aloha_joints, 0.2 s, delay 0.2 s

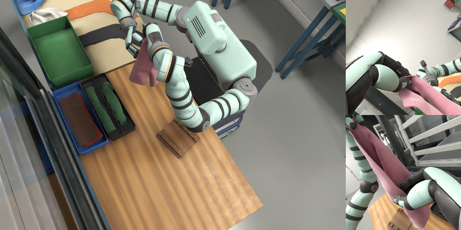R joints 97 71 -29 112 139 -56 83, 467 -36 1132, -47 83 -29, 87 50 0, 5, tips 13 31 104, 18 48 105, 4 50 105. L joints 127 38 -11 66 146 -106 16, 483 6 1277, -2 -62 -79, 14 78 -61, 0, tips 14 -38 103, 20 -44 105, 4 -42 104. Torso joints 73. Base. Camera 741 506 1938, -27 -31 -91, -87 49 8
[2.213, 0.658, -0.198, 1.150, 2.554, -1.849, 0.287, 0.00, 0.014, -0.038, 0.103, 0.020, -0.044, 0.105, 0.004, -0.042, 0.104, 1.694, 1.235, -0.498, 1.960, 2.423, -0.983, 1.454, 0.07, 0.013, 0.031, 0.104, 0.018, 0.048, 0.105, 0.004, 0.050, 0.105, 0.073, 0.000, 0.000, 0.000]

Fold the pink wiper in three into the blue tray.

[2.213, 0.657, -0.198, 1.150, 2.554, -1.850, 0.287, 0.00, 0.015, -0.054, 0.096, 0.016, -0.032, 0.099, 0.004, -0.038, 0.102, 1.694, 1.235, -0.498, 1.960, 2.423, -0.983, 1.454, 0.00, 0.013, 0.035, 0.104, 0.018, 0.040, 0.104, 0.004, 0.042, 0.105, 0.073, 0.000, 0.000, 0.000]
